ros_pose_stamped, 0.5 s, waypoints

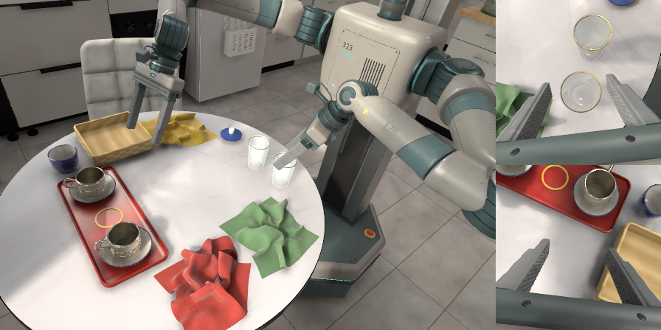R 706 -257 869, 43 7 -90, 18 -98 1, 86. L 439 17 841, 17 -47 -87, -94 -35 0, 83. Camera 1058 428 1409, -58 -50 -64, -72 69 11
right_pose: {position: {x: 0.7063, y: -0.2567, z: 0.8695}, orientation: {x: -0.971, y: -0.087, z: -0.222, w: 0.016}}
right_gripper: {position: 0.0857}
left_pose: {position: {x: 0.4385, y: 0.0172, z: 0.8414}, orientation: {x: 0.793, y: -0.552, z: 0.210, w: 0.148}}
left_gripper: {position: 0.0829}

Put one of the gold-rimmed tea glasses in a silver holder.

right_pose: {position: {x: 0.5268, y: -0.2170, z: 0.8892}, orientation: {x: -0.953, y: -0.211, z: -0.214, w: 0.045}}
left_pose: {position: {x: 0.4384, y: 0.0128, z: 0.8123}, orientation: {x: 0.793, y: -0.551, z: 0.211, w: 0.148}}
